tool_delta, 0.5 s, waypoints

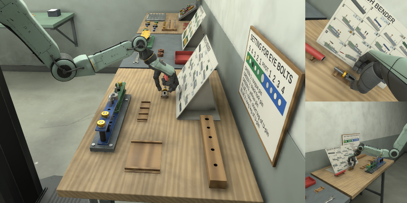R 56 572 1114, 0 100 0, 100 0 -8, 34, tips 19 30 148, 30 83 150, 8 83 150, -14 48 80. Base. Camera 626, -1 50 86, 100 1 0

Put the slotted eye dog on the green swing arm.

R506500525500500500499t500500500i500500500m500500499r500500500 B500500500
